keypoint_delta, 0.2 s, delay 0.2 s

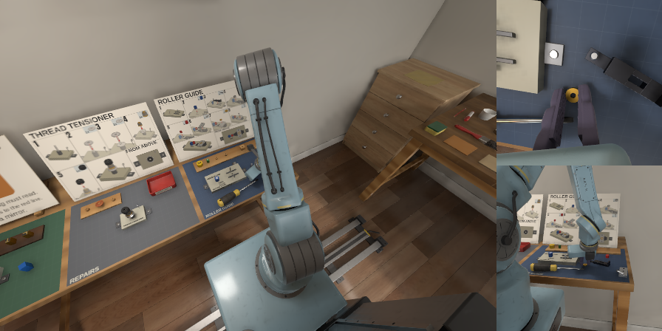R 31 694 519, -30 92 27, 67 0 74, 16. Camera 713, 0 78 62, 100 0 0

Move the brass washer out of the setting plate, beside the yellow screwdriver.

R500504500511501513489501489
